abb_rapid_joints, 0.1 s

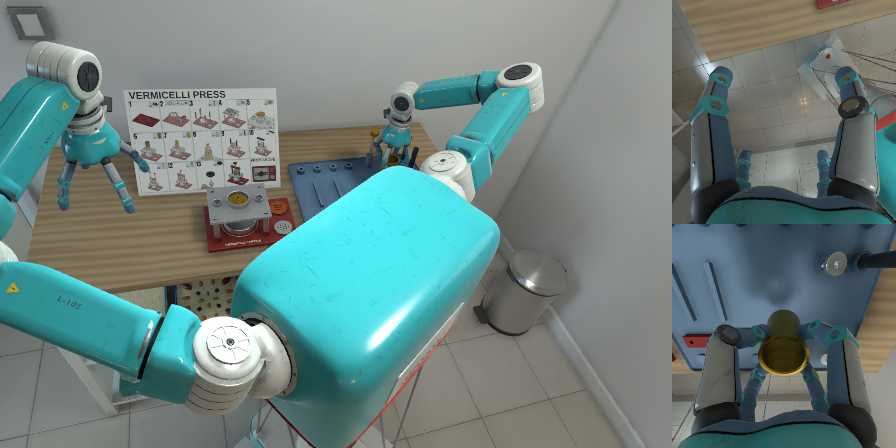R joints 70 108 -94 112 -82 62 3, 321 -541 150, 0 -1 -100, -97 -22 0, 46, tips 0 -28 122, 28 0 122, 0 31 123, -31 0 123. L joints 98 57 -60 93 -72 109 -28, 448 206 410, 0 0 -100, 0 -100 0, 126, tips 0 73 123, 73 0 123, 0 -73 123, -73 0 123. Torso joints 484. Base. Camera -186 401 973, 39 -56 -73, -73 -67 12
T_ROB_R: MoveAbsJ [70.4,108.0,-93.8,112.1,-81.8,61.9,3.0], vmax, fine, tool0;
T_ROB_R: g_MoveTo 45.7;
T_ROB_R: Set_thumb [0.0,-28.5,122.5];
T_ROB_R: Set_index [28.3,0.0,122.3];
T_ROB_R: Set_middle [0.0,30.6,122.8];
T_ROB_R: Set_ring [-31.0,0.0,122.6];
T_ROB_L: MoveAbsJ [98.0,56.5,-60.0,92.7,-71.7,109.2,-27.9], vmax, fine, tool0;
T_ROB_L: g_MoveTo 126.1;
T_ROB_L: Set_thumb [0.0,72.7,123.1];
T_ROB_L: Set_index [72.8,0.0,123.1];
T_ROB_L: Set_middle [0.0,-72.8,123.1];
T_ROB_L: Set_ring [-72.8,0.0,123.1];
Set_torso [483.8];
Set_base [0.0,0.0,0.0];

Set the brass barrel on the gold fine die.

T_ROB_R: MoveAbsJ [73.1,103.4,-89.9,115.7,-83.1,66.7,12.8], vmax, fine, tool0;
T_ROB_R: g_MoveTo 31.0;
T_ROB_R: Set_thumb [0.0,-12.8,115.9];
T_ROB_R: Set_index [5.6,0.0,112.4];
T_ROB_R: Set_middle [0.0,4.9,112.1];
T_ROB_R: Set_ring [-4.8,0.0,112.0];
T_ROB_L: MoveAbsJ [98.0,56.6,-60.0,92.7,-71.7,109.2,-27.9], vmax, fine, tool0;
Set_base [0.2,0.0,0.0];
